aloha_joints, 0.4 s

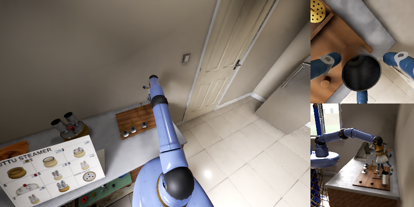R joints 13 69 -13 34 14 61 54, 752 -203 124, 27 -8 -96, 24 -96 15, 69, tips 0 -43 146, 36 22 147, -36 21 147. Torso joints 595. Base. Camera 16 116 785, 66 -31 -68, -42 -91 0
[0.221, 1.210, -0.229, 0.594, 0.242, 1.069, 0.944, 0.48, 0.000, -0.043, 0.146, 0.036, 0.022, 0.147, -0.036, 0.021, 0.147, 0.595, 0.000, 0.000, 0.000]

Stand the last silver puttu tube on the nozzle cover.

[0.218, 1.220, -0.224, 0.637, 0.245, 1.011, 0.932, 0.42, 0.000, -0.038, 0.146, 0.032, 0.018, 0.147, -0.032, 0.019, 0.147, 0.595, 0.000, 0.000, 0.000]
